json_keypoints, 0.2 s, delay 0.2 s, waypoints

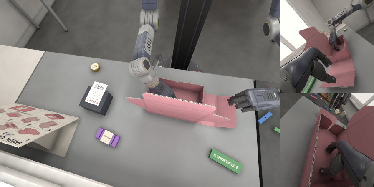R 463 -50 17, 1 1 -100, 33 95 1, 64, tips 16 6 124, 24 85 126, 6 84 125, -10 40 66, -21 39 59. L 451 223 109, 12 -45 -89, -28 84 -46, 39, tips 15 4 125, 24 -50 126, 6 -50 126, -10 -40 66, -22 -39 59. Base. Camera 713 -28 682, -34 -21 -92, -28 95 -11
{"right": {"points": [461.5, -50.7, 136.8, 449.0, -89.2, 16.3, 476.4, -9.9, 17.4], "thumb": [16.0, 5.9, 123.8], "index": [23.7, 85.2, 125.6], "middle": [6.3, 84.4, 125.0], "ring": [-9.6, 40.2, 65.6], "little": [-20.9, 39.1, 59.2]}, "left": {"points": [437.4, 276.5, 215.1, 443.0, 247.9, 95.0, 459.4, 198.3, 122.0], "thumb": [14.9, 3.6, 124.9], "index": [24.0, -50.2, 125.7], "middle": [5.9, -50.2, 125.5], "ring": [-10.1, -40.4, 66.1], "little": [-21.5, -39.2, 59.4]}, "base": [0.0, 0.0, 0.000]}

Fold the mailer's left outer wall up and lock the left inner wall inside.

{"right": {"points": [460.7, -51.4, 120.8, 447.5, -88.9, 0.4, 474.0, -11.3, 1.3], "thumb": [15.0, 8.9, 124.8], "index": [23.9, 86.1, 125.4], "middle": [6.2, 85.5, 125.6], "ring": [-9.6, 40.2, 64.5], "little": [-21.6, 39.1, 58.6]}, "left": {"points": [439.6, 283.0, 213.3, 445.6, 253.1, 94.0, 461.2, 206.8, 119.1], "thumb": [15.0, -0.5, 124.8], "index": [24.0, -50.1, 125.8], "middle": [5.9, -50.1, 125.6], "ring": [-9.5, -40.0, 66.5], "little": [-21.2, -39.3, 59.4]}, "base": [0.0, 0.1, 0.000]}
